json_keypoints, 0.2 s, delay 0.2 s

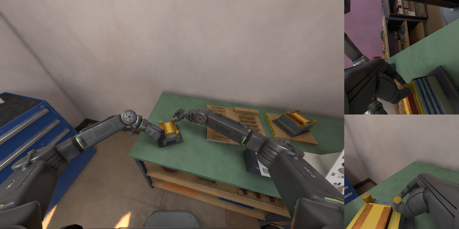R 595 -9 943, -9 70 -71, 99 13 0, 3, tips 11 30 104, 13 53 105, 6 38 53, -8 36 47, -18 35 42. L 482 49 944, 44 -55 -71, 78 63 0, 3, tips 16 -29 104, 13 -52 106, 6 -38 53, -8 -36 47, -18 -36 43. Base. Head 0 46. Camera 135 1 1464, 69 0 -72, 0 -100 0
{"right": {"points": [606.8, -93.1, 1028.8, 584.1, -11.0, 943.5, 606.8, -7.9, 943.5], "thumb": [10.9, 29.9, 103.8], "index": [12.8, 52.7, 105.2], "middle": [5.8, 38.2, 52.7], "ring": [-8.2, 36.0, 47.0], "little": [-18.4, 35.1, 42.4]}, "left": {"points": [428.7, 115.0, 1028.7, 490.9, 56.5, 943.6, 472.9, 42.0, 943.5], "thumb": [15.6, -29.2, 103.7], "index": [12.8, -51.6, 105.9], "middle": [5.8, -38.1, 52.5], "ring": [-8.4, -35.9, 47.0], "little": [-18.3, -35.6, 42.6]}, "base": [0.0, 0.0, 0.000], "head": [0.000, 0.800]}

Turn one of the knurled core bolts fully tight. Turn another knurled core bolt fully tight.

{"right": {"points": [606.8, -91.8, 1028.8, 585.6, -9.3, 943.7, 605.4, -6.7, 943.7], "thumb": [20.4, 59.6, 88.9], "index": [19.4, 22.8, 89.4], "middle": [5.7, 37.7, 53.4], "ring": [-8.3, 36.2, 46.9], "little": [-18.2, 35.1, 42.3]}, "left": {"points": [439.7, 121.1, 1028.1, 491.0, 53.2, 943.0, 473.8, 43.1, 943.0], "thumb": [13.0, -56.0, 90.7], "index": [19.7, -18.1, 86.5], "middle": [5.7, -37.6, 53.1], "ring": [-8.5, -36.1, 47.0], "little": [-18.0, -35.6, 42.5]}, "base": [0.1, 0.0, 0.000], "head": [0.002, 0.799]}
